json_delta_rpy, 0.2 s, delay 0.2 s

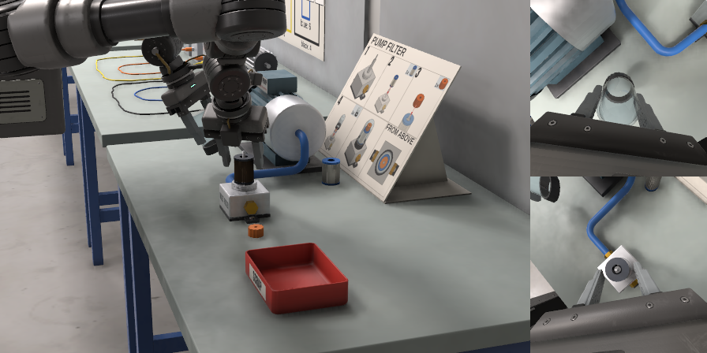R 452 -107 108, 21 42 -89, 89 -46 -1, 52. L 433 165 92, 43 -11 -90, -70 -66 -25, 57. Base. Camera 138 -1658 596, 21 93 -31, 97 -23 -1

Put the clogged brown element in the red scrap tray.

{"right": {"position": {"x": 0.3, "y": 0.8, "z": -1.8}, "grip": 0.47}, "left": {"grip": 0.43}}
